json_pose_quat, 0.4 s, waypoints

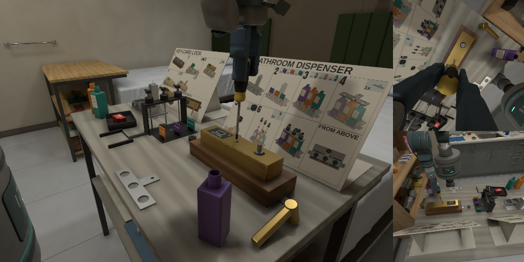R 612 -117 261, -1 0 -100, -99 -13 1, 31. Camera 195 -447 357, 60 69 -40, 75 -66 -2
{"arm": {"position": [0.612, -0.117, 0.261], "rotation": [0.002, 0.753, -0.658, -0.004], "gripper": 0.031}}

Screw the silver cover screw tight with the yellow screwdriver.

{"arm": {"position": [0.612, -0.117, 0.252], "rotation": [0.002, 0.765, -0.644, -0.001], "gripper": 0.021}}
